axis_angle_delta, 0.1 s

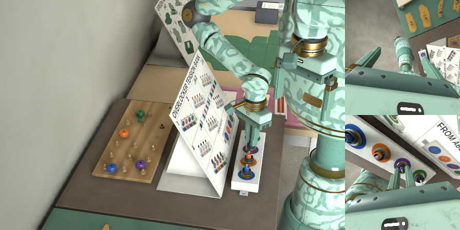R 108 -220 64, 0 0 -100, -12 -99 0, 15. L 389 134 467, 0 0 -100, 0 -100 0, 110. Base. Camera 1264 729 1080, -56 -64 -53, -75 66 -1

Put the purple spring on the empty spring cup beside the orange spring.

right position: 0.0 0.0 0.0; gripper: 2.5
left position: 0.0 0.0 0.0
base: 0.0 0.0 0.0
